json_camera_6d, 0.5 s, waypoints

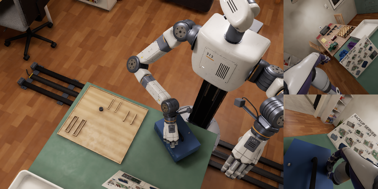R 166 253 1454, -1 56 83, 10 83 -55, 16, tips 10 30 124, 24 60 126, 7 63 126, -10 40 59, -21 39 53. L 314 214 912, -3 51 86, 62 -67 42, 96, tips 15 12 123, 21 -106 124, 4 -106 125, -13 -107 122, -28 -104 102. Base. Camera 1487, 3 -51 -86
{"right": {"position": [0.166, 0.253, 1.454], "rotation": [0.995, -0.074, 0.064, 0.097, 0.826, -0.555], "gripper": 0.016, "thumb": [0.010, 0.030, 0.124], "index": [0.024, 0.060, 0.126], "middle": [0.007, 0.063, 0.126], "ring": [-0.010, 0.040, 0.059], "little": [-0.021, 0.039, 0.053]}, "left": {"position": [0.314, 0.214, 0.912], "rotation": [-0.787, -0.540, 0.299, 0.616, -0.668, 0.417], "gripper": 0.096, "thumb": [0.015, 0.012, 0.123], "index": [0.021, -0.106, 0.124], "middle": [0.004, -0.106, 0.125], "ring": [-0.013, -0.107, 0.122], "little": [-0.028, -0.104, 0.102]}, "base": [0.000, 0.000, 0.000]}

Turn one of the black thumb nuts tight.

{"right": {"position": [0.165, 0.252, 1.455], "rotation": [0.963, 0.241, -0.118, -0.266, 0.797, -0.542], "gripper": 0.000, "thumb": [0.023, 0.056, 0.113], "index": [0.021, 0.046, 0.120], "middle": [0.005, 0.044, 0.116], "ring": [-0.010, 0.040, 0.058], "little": [-0.021, 0.040, 0.052]}, "left": {"position": [0.313, 0.214, 0.912], "rotation": [-0.787, -0.539, 0.300, 0.617, -0.667, 0.418], "gripper": 0.096, "thumb": [0.015, 0.012, 0.123], "index": [0.021, -0.106, 0.124], "middle": [0.004, -0.106, 0.125], "ring": [-0.013, -0.107, 0.122], "little": [-0.028, -0.104, 0.102]}, "base": [0.000, 0.000, -0.001]}
